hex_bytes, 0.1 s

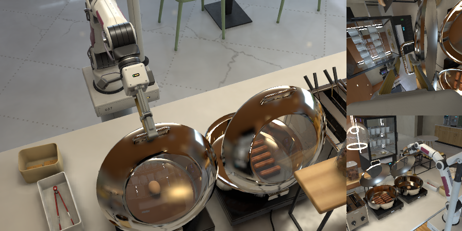R -82 847 670, 29 54 -79, -19 84 50, 28. Camera 1390, -2 76 65, 100 2 0

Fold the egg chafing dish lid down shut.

800800800800800800CD9
